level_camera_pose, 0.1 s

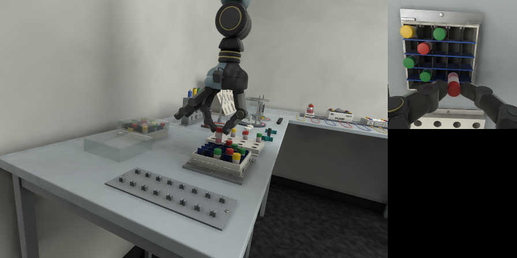R 90 130 605, 0 100 0, -90 0 44, 15, tips 0 -18 175, 30 127 155, 0 20 177, -30 127 155. Camera 235, 2 23 97, 100 -9 0
R523533401500600500410500544015t500500500i500500500m500500500r500500500

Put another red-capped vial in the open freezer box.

R523536401499600501410499544001t500504498m500494498
